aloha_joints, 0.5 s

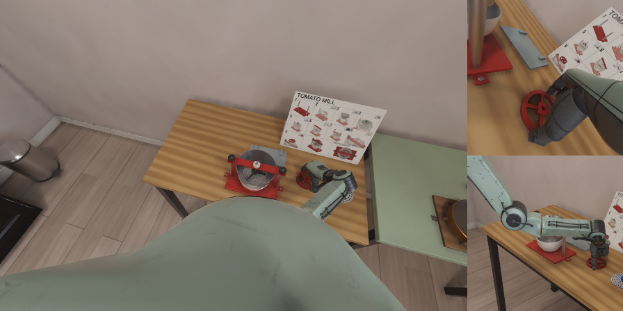R joints 38 22 60 36 -68 -74, 592 -256 18, 1 -1 -100, 90 43 0, 62, tips 20 2 149, 19 115 151, 8 53 85, -13 49 76. Torso joints 776. Camera 96 15 941, 51 11 -85, 22 -98 0
[0.671, 0.389, 1.049, 0.621, -1.188, -1.283, 0.54, 0.020, 0.002, 0.149, 0.019, 0.115, 0.151, 0.008, 0.053, 0.085, -0.013, 0.049, 0.076, 0.776]

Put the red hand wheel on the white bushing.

[0.672, 0.377, 1.120, 0.609, -1.238, -1.246, 0.40, 0.020, 0.016, 0.149, 0.020, 0.105, 0.152, 0.008, 0.053, 0.079, -0.013, 0.050, 0.071, 0.776]
